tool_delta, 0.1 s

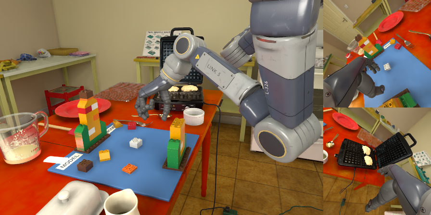R 357 176 1102, 0 100 0, -78 0 63, 96, tips 15 -12 123, 21 106 124, 4 106 125, -13 107 122, -28 104 102. L -29 277 659, 1 100 -1, 94 -1 -33, 45, tips 15 -17 124, 24 -77 126, 7 -76 125, -10 -42 63, -22 -40 57. Base. Camera 414, -1 35 94, 100 2 0

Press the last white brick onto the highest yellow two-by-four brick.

R501500500t500500500 L509454527501500507499t500499500i500500500m500500500r500500501l501500501 B500500500
